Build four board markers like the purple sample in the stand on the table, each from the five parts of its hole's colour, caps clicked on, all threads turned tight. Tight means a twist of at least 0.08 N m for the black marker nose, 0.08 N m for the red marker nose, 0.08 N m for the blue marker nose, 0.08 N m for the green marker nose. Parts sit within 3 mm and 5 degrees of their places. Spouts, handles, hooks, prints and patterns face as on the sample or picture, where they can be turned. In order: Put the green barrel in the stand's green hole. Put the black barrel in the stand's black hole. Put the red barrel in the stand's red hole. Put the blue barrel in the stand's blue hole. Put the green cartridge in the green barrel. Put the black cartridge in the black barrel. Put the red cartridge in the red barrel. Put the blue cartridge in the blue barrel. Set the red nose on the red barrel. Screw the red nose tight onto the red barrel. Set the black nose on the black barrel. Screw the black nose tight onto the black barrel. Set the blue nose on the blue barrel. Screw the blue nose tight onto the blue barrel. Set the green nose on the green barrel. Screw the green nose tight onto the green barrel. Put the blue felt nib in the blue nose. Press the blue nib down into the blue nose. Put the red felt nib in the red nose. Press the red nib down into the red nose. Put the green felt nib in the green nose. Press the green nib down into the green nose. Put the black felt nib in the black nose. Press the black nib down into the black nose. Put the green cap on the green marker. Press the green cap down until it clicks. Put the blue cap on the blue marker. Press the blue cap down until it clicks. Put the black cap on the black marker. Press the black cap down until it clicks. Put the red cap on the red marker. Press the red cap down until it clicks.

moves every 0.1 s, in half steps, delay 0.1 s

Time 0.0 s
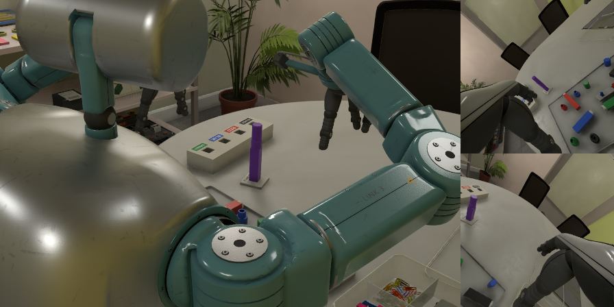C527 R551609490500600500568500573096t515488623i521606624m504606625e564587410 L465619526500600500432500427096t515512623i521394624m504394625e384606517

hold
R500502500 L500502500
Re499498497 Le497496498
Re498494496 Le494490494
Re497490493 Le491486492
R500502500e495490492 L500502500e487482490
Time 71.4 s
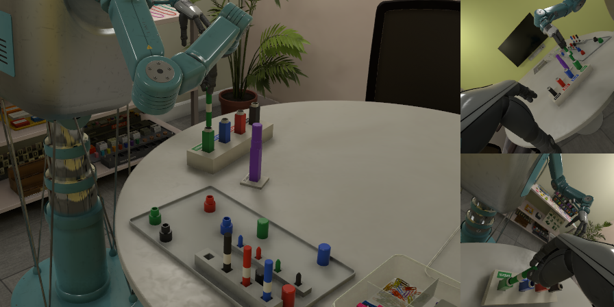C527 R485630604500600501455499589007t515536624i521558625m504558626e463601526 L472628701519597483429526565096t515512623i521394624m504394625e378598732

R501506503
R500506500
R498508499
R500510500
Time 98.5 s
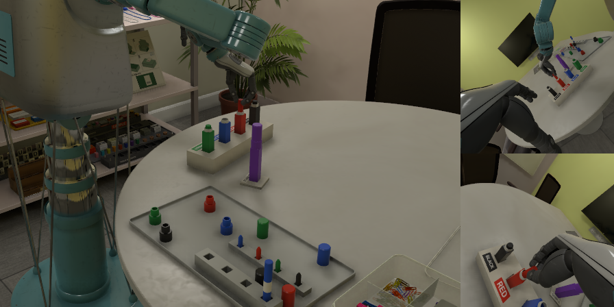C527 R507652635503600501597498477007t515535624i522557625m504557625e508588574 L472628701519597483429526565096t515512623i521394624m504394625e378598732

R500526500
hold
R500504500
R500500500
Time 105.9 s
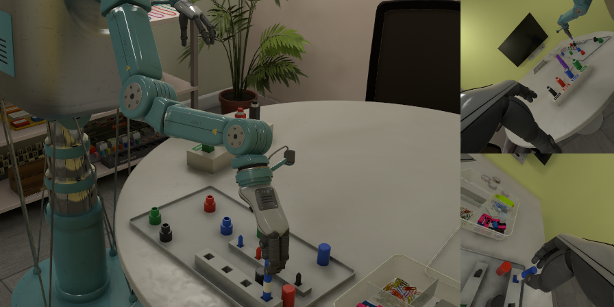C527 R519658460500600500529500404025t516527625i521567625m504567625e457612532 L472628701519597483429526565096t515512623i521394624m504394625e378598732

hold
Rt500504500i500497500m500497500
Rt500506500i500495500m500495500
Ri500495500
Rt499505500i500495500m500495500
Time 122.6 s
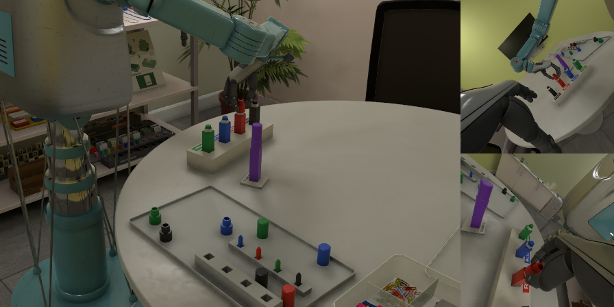C527 R508654634500600498411499454020t515529624i522564626m504564625e507593585 L472628701519597483429526565096t515512623i521394624m504394625e378598732

R500512500e501496503
R500498500e498504499
Re498506499
hold
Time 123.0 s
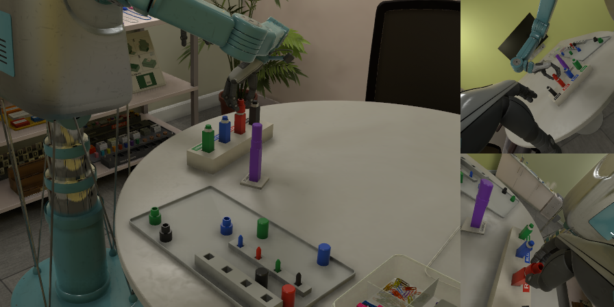C527 R508654634500600498411499454020t515529624i522563626m504564625e507593585 L472628701519597483429526565096t515512623i521394624m504394625e378598732

hold
hold
hold
R500500500500522500500t502518495i499488496m501495498
R498500499500550500500t502519494i499487496m501494498
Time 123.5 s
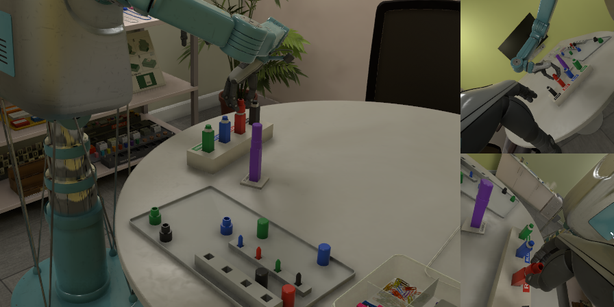C527 R508654634500600498410499456020t515529624i522563626m504564625e507593585 L472628701519597483429526565096t515512623i521394624m504394625e378598732

R499502497500576500500
R499502497500592500500t502513496i499491497m500496498
R499500497500602500500t502514496m500495498
R497500498500604500500t502516495i499490496e487480406
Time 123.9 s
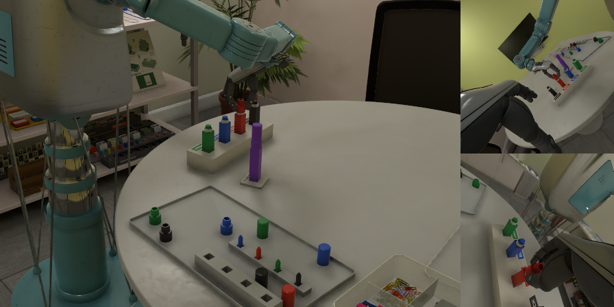C527 R507654634499600498401499513020t515529624i522563625m504565625e505593570 L472628701519597483429526565096t515512623i521394624m504394625e378598732

R498500499503604499500t503518495i499488496m501494498
R498502499503602499500t503519494
R498500499502600501500
R498502499500598500500
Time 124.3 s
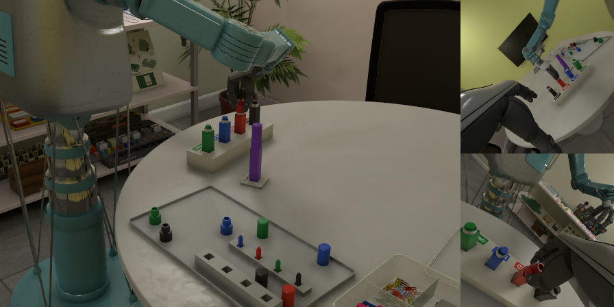C527 R507654634498600499437499578020t515529624i522563625m504565625e501586552 L472628701519597483429526565096t515512623i521394624m504394625e378598732

R498502499500588500500
R497500501501574498500
R497502501501566498500
R497502501502564501500
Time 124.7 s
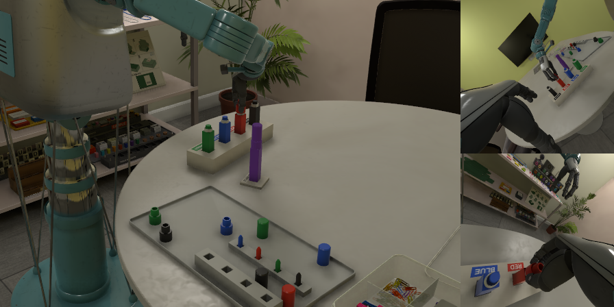C527 R507654634499600500499500600020t515529624i522563625m505565625e499580544 L472628701519597483429526565096t515512623i521394624m504394625e378598732

R497500501502564501500e482520484
R497500501500566500500
R499502502500578500500e474556496
R501502503500592500500
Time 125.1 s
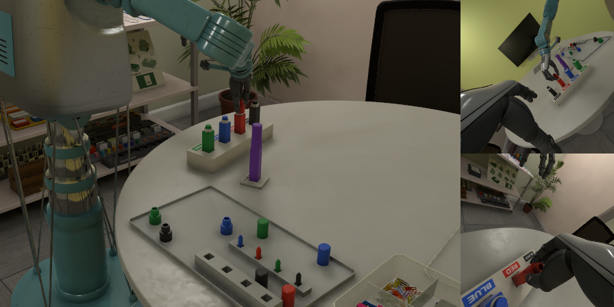C527 R506654634499600501540499592020t515529624i522563625m505565625e495586542 L472628701519597483429526565096t515512623i521394624m504394625e378598732

R502500501501602498500
R503500502501606498500
R502500504500606500500
R501500503500606500500
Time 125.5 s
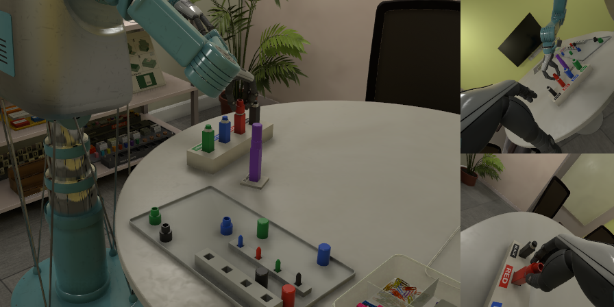C527 R507655635501600503591498540020t515529624i522563625m505565625e486608552 L472628701519597483429526565096t515512623i521394624m504394625e378598732

R499500502498594499500e468582598
R499500502497576501500
R499500502497548501500
R499500502497522501500t503516496i498489497m500494498
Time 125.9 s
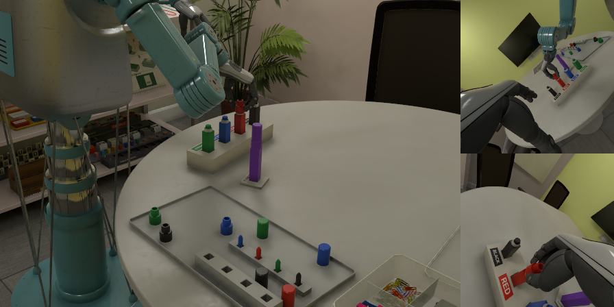C527 R507655635502600502598499479020t515529624i522563625m505565625e481621568 L472628701519597483429526565096t515512623i521394624m504394625e378598732

Rt503513497i499491498m500495499
R499500502500500500500
Ri499491497
R500500500500496500500t501506499i499496499m500498499
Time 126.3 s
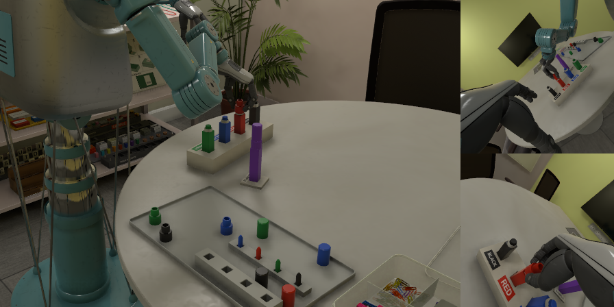C527 R507654635502600502597498474020t516529624i522563626m504565625e480622569 L472628701519597483429526565096t515512623i521394624m504394625e378598732

R500500500500492500500t499500500i499500500m500500499
R500500500500488500500t500499500i500501500m500501500
R500502500500482500500t500499500i500502500m500502500
R500502500500464500500t500499500i500502500m500503500
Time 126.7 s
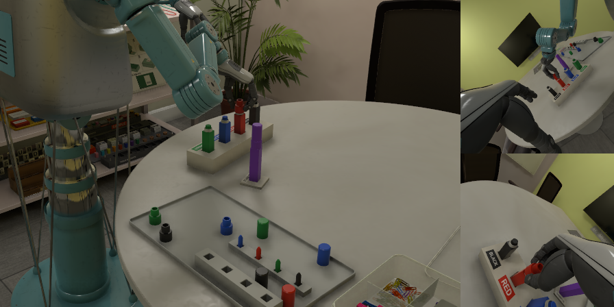C527 R507654635502600502598498483024t516527625i521565626m504566625e481621567 L472628701519597483429526565096t515512623i521394624m504394625e378598732

R500500500500442500500t500497500i500503500m500504500
R500500500500420500500t500494499i500507499m500506500
R498500499499402502500t500495499i500505499m500504500e543402411
R498500499499392502500
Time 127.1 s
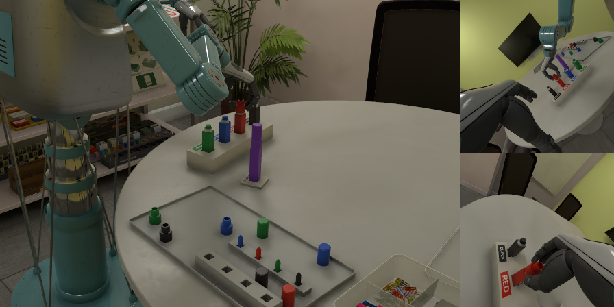C527 R507655635501600502596498528033t516523624i521570625m504571625e487607551 L472628701519597483429526565096t515512623i521394624m504394625e378598732

R498500499501390503500t500499500i500501500
R498500499501398503500
R500498500502410501500
R503498499502416501500e529432502
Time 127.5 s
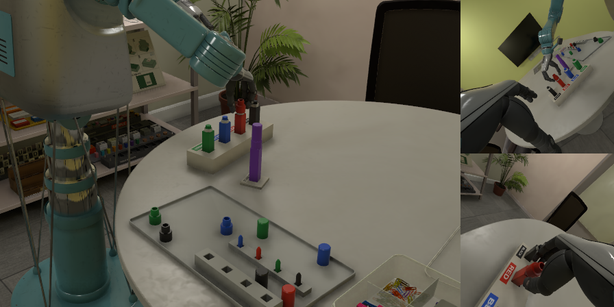C527 R506655635499600501550500587036t515521624i521572625m504572625e495587542 L472628701519597483429526565096t515512623i521394624m504394625e378598732

R504498498502424501500e529446513
R507498497500432500500
R503500499500434500500
R502500501500428500500
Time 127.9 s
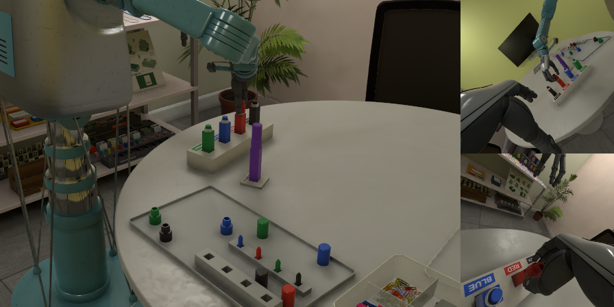C527 R507655634499600500498500600036t516521624i521572625m504572625e499580545 L472628701519597483429526565096t515512623i521394624m504394625e378598732

R500500500500420500500
R499500502500412500500
R499500502500402500500
R500500500500394500500
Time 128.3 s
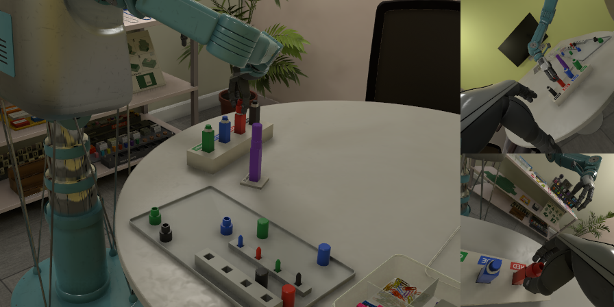C527 R507655634499600499434500575036t516521624i521572625m504572625e502588555 L472628701519597483429526565096t515512623i521394624m504394625e378598732

R500500500500390500500e522528591
R500500500500390500500
R503500499499390497500e518508593
R503502499499390497500
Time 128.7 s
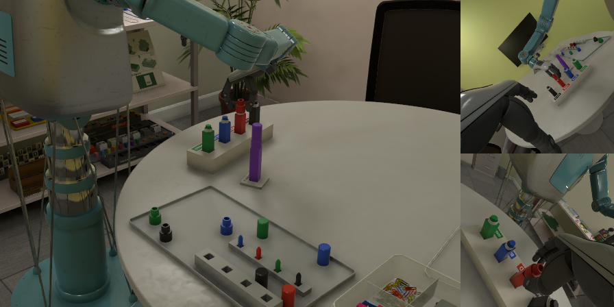C527 R507655634499600500401499514036t516521624i521572625m504572625e506592574 L472628701519597483429526565096t515512623i521394624m504394625e378598732

R503502499499390497500
R502502501499394497500e508488568
R502500501499412497500e513468552
R503500499498436499500
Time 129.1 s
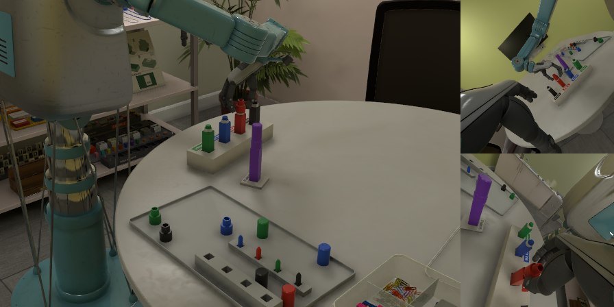C527 R507655634500600500420500441036t516521624i521572625m504572625e508589588 L472628701519597483429526565096t515512623i521394624m504394625e378598732

R501502498498466499500e504486516
R500502500500488500500
hold
hold
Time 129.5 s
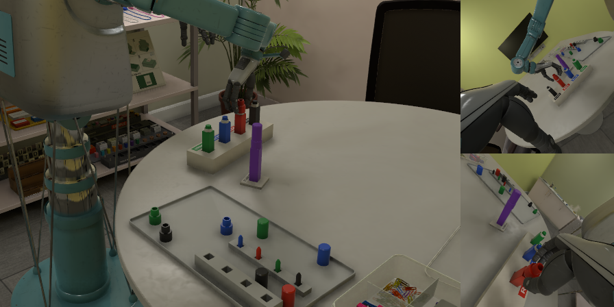C527 R507655634500600500435500424036t516521624i521572625m504572625e509588590 L472628701519597483429526565096t515512623i521394624m504394625e378598732

R498500499500506500500t500503500i500497500m500497500
R500500500500510500500t500505500i500496500m500495500
R500500500500522500500i500496500m500495500
R501500498500536500500t499504500i500496500m500495500
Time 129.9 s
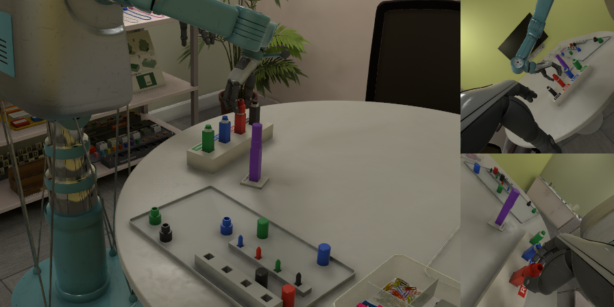C527 R507655634500600500431500428030t516524624i521569625m504569625e509588589 L472628701519597483429526565096t515512623i521394624m504394625e378598732

R501500498500558500500t499503500i500496500m500495500
R500502500501578498500t500503500i500496500m500495500
R498502499500594500500t500499500i500496500m500495500
R498500499500602500500t501503500i500499500m500499500e496492425
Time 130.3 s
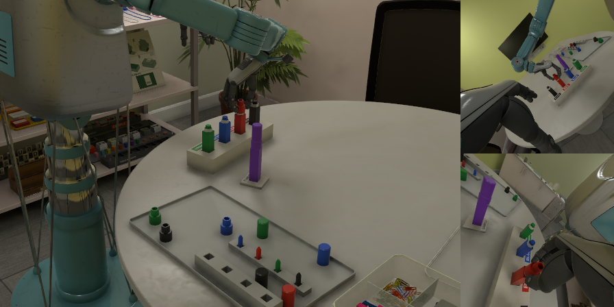C527 R507655634501600500405501467023t515526624i521565625m504563626e508589580 L472628701519597483429526565096t515512623i521394624m504394625e378598732

R498500499500606500500t502511498i500496499m500498499
R498500499502606501500t502518495i499492497m500497498
R498500499503606499500t502518494i499490496m500495497
R500500500503606499500t502518494i499488496m500492497
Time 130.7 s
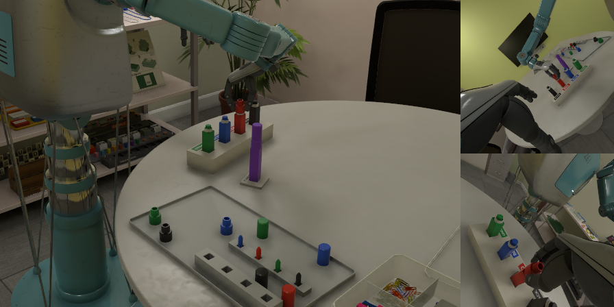C527 R507655634500600499410501543020t515529624i521564625m504563625e506585562 L472628701519597483429526565096t515512623i521394624m504394625e378598732

R499500502502602501500t502517495
R500500500500596500500e483460440
R498500499501586498500
R498500499501574498500
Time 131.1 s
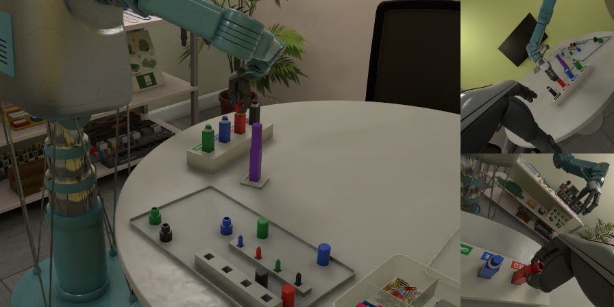C527 R507655634500600499462501593020t515529624i521564625m503562625e502578549 L472628701519597483429526565096t515512623i521394624m504394625e378598732

R497500501502566501500
R497500501502562501500
R497500501500562500500
R499500502500562500500
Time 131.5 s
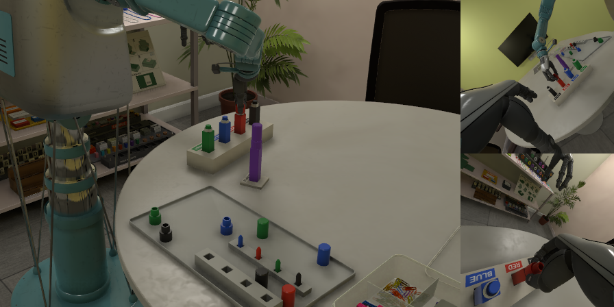C527 R507655634500600499515501599020t515529624i521564625m503562625e500577545 L472628701519597483429526565096t515512623i521394624m504394625e378598732

R499500502500568500500
R502500501500582500500
R503500502501596498500
R503500502501602498500
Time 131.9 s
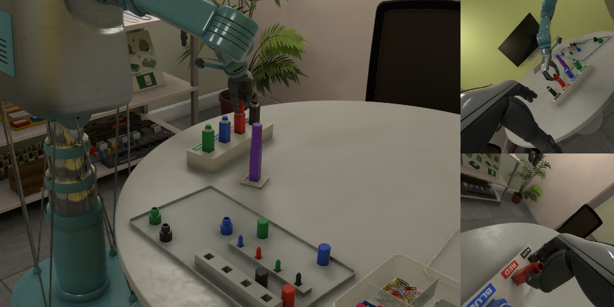C527 R507655635500600499567501574020t515529624i521564625m503562625e499584547 L472628701519597483429526565096t515512623i521394624m504394625e378598732

R502500501501606498500
R502500501500608500500
R500500500500604500500
R498500499498588499500
